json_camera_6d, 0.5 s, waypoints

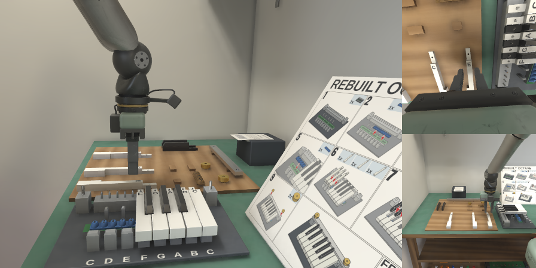R -147 70 625, -4 98 21, 21 21 -96, 25. Base. Camera 262, 4 -98 -21
{"arm": {"position": [-0.147, 0.070, 0.625], "rotation": [0.977, -0.004, 0.211, 0.207, 0.209, -0.956], "gripper": 0.025}, "base": [0.000, 0.000, 0.000]}

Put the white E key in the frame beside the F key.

{"arm": {"position": [-0.148, 0.094, 0.630], "rotation": [0.978, -0.008, 0.207, 0.204, 0.208, -0.957], "gripper": 0.025}, "base": [0.000, 0.000, 0.000]}
